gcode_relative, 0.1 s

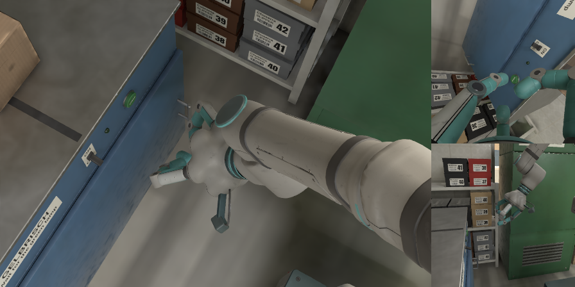R 235 536 762, 2 57 -82, 0 82 57, 18, tips 0 0 179, 25 14 132, -25 14 132. Camera -30 365 1695, 32 13 -94, 49 -87 4

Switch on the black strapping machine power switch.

G91 G1 X-9.8 Y7.9 Z-7.5 A1.9 B0.1 C0.0 S18.4
